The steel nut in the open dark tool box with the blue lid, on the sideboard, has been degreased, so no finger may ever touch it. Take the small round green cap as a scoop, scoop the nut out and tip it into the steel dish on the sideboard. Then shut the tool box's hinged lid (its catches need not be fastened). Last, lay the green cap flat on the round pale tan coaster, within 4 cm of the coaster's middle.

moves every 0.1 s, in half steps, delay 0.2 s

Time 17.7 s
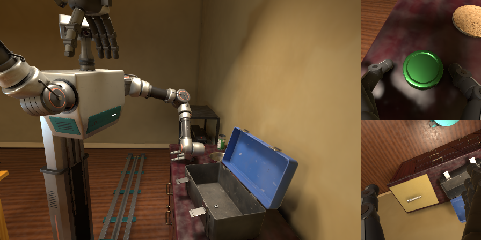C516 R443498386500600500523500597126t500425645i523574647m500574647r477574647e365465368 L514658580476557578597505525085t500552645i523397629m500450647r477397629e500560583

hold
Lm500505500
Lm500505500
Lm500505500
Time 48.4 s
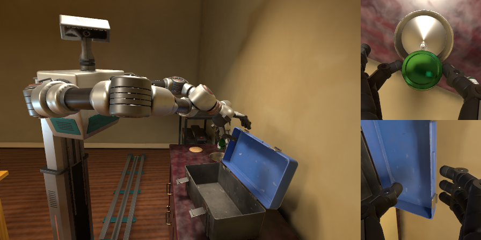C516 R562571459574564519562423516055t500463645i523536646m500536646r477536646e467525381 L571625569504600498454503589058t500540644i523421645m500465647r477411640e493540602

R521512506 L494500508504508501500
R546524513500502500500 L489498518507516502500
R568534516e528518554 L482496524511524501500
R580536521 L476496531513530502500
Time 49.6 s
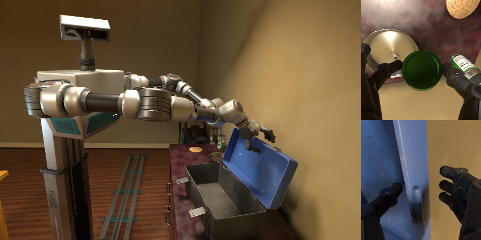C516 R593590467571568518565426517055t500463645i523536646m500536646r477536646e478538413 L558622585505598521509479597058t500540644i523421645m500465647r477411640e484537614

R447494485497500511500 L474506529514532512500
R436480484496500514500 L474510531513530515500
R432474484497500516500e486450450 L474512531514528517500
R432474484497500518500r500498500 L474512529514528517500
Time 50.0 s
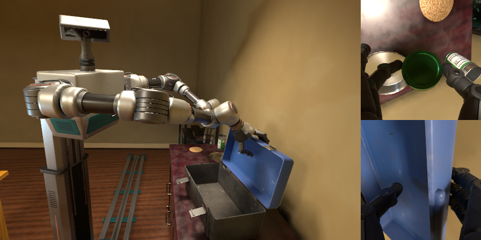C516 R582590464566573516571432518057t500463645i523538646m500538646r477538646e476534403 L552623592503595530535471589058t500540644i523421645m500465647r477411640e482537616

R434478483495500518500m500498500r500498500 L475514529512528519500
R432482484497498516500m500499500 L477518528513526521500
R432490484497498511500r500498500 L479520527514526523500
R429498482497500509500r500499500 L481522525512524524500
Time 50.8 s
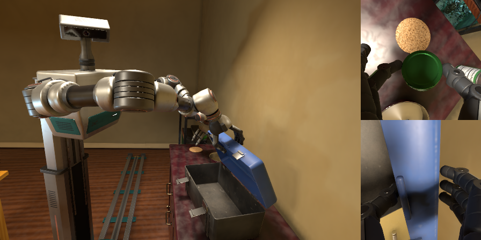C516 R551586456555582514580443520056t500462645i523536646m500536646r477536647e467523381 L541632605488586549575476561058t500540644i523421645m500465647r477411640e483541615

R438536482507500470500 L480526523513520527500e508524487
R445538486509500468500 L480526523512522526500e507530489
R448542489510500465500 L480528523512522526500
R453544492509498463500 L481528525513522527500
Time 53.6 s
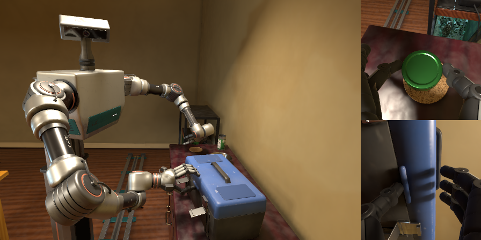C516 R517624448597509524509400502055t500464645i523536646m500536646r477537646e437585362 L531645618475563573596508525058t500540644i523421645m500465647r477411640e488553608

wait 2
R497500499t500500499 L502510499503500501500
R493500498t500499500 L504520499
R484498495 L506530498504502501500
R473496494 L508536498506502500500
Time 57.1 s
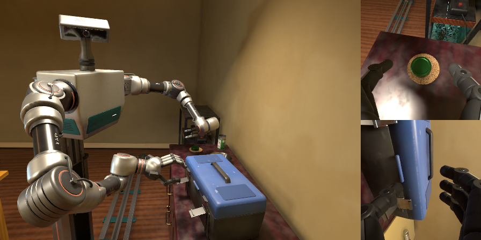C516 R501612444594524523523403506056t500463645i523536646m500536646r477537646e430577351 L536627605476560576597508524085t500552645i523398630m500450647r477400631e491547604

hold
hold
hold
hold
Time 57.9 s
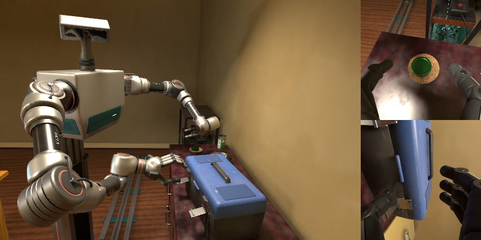C516 R501612444594524523523403506056t500463645i523536646m500536646r477537646e430577351 L536627605475559577597509525085t500552645i523398629m500450647r477397629e492547604

hold
hold
hold
hold
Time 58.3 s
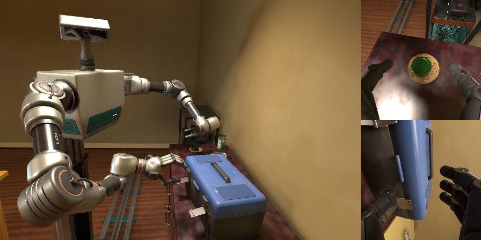C516 R501612444594524523523403506056t500463645i523536646m500536646r477537646e430577351 L536627605475559577597509525085t500552645i523398629m500450647r477397629e492547604

done
